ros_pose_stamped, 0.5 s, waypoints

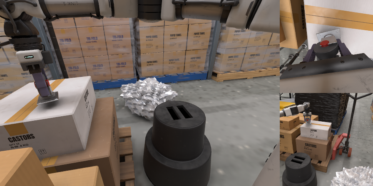R 454 623 653, 0 1 -100, 91 42 0, 63. Camera 35 356 798, 90 -9 -43, -12 -99 -6
pose: {position: {x: 0.4538, y: 0.6231, z: 0.6525}, orientation: {x: -0.539, y: -0.842, z: -0.003, w: 0.003}}
gripper: {position: 0.0634}

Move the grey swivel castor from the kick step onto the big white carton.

pose: {position: {x: 0.4540, y: 0.6231, z: 0.6284}, orientation: {x: -0.533, y: -0.846, z: -0.005, w: 0.000}}
gripper: {position: 0.0499}
